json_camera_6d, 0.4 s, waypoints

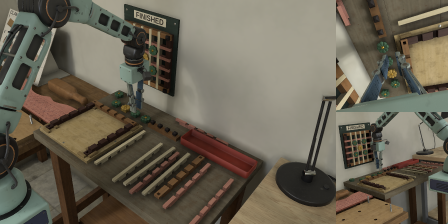R -122 -26 1214, -2 81 58, -63 44 -64, 22. Base. Camera 725, 5 -84 -55
{"arm": {"position": [-0.122, -0.026, 1.214], "rotation": [0.774, 0.385, -0.502, -0.632, 0.440, -0.638], "gripper": 0.022}, "base": [0.000, 0.000, 0.000]}

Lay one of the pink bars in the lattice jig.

{"arm": {"position": [0.035, 0.000, 1.191], "rotation": [0.771, 0.386, -0.507, -0.636, 0.513, -0.576], "gripper": 0.022}, "base": [0.000, 0.000, 0.000]}
